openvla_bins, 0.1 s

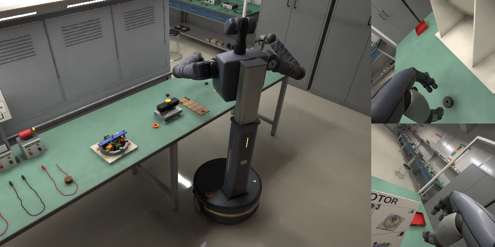R 584 -602 2350, 5 45 89, -14 -88 46, 22, tips 15 21 124, 15 73 126, 6 43 74, -10 41 66, -21 39 59. L 173 -394 2467, -1 81 59, -74 39 -55, 40, tips 15 -19 124, 24 -74 125, 6 -74 126, -10 -40 66, -21 -39 60. Base. Camera 1997, 1 -81 -59

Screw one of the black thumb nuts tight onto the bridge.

128 128 128 128 128 128 59 128 128 128 128 128 128 128 128 128 128 128 128 128 128 128 128 134 133 128 128 128 107 128 128 128 128 128 128 128 128 128 128 128 128 128 128 128 128 128 128
